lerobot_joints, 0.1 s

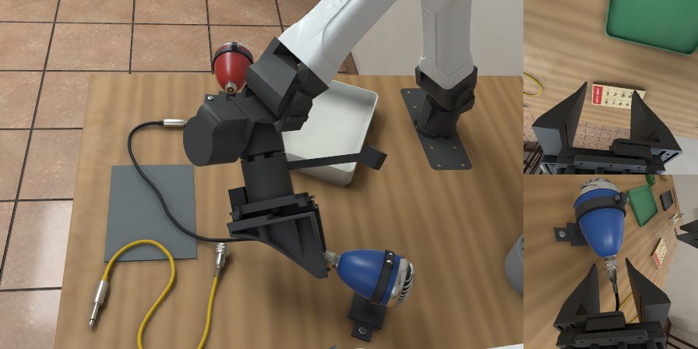R joints 28 25 107 29 39 50, 323 13 70, -17 78 -60, 31 62 72, 48. L joints 0 26 75 80 89 1, 398 294 112, -2 -2 -100, -2 100 -2, 75. Camera 493 394 663, -14 -66 -74, -99 11 9
{"right_j1.pos": 27.9, "right_j2.pos": 24.7, "right_j3.pos": 107.1, "right_j4.pos": 28.6, "right_j5.pos": 39.4, "right_j6.pos": 50.5, "right_grip.pos": 64, "left_j1.pos": 0.2, "left_j2.pos": 25.5, "left_j3.pos": 75.3, "left_j4.pos": 80.1, "left_j5.pos": 88.6, "left_j6.pos": 1.1, "left_grip.pos": 100}

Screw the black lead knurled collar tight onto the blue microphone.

{"right_j1.pos": 26.2, "right_j2.pos": 22.7, "right_j3.pos": 119.7, "right_j4.pos": 1.8, "right_j5.pos": 30.6, "right_j6.pos": 55.5, "right_grip.pos": 64, "left_j1.pos": 0.2, "left_j2.pos": 25.5, "left_j3.pos": 75.3, "left_j4.pos": 80.1, "left_j5.pos": 88.6, "left_j6.pos": 1.1, "left_grip.pos": 100}
